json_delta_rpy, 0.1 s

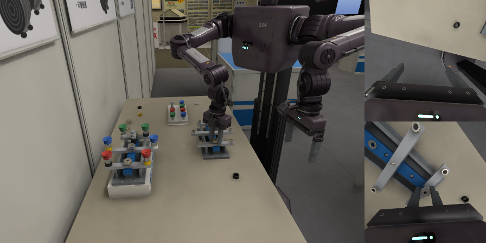R 422 39 73, 0 -1 -100, -12 99 -1, 27. L 436 383 190, 0 0 -100, -52 -86 0, 110. Base. Camera 1149 624 609, -61 -66 -44, -73 68 -2

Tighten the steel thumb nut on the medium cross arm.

{"right": {"grip": 0.00}}
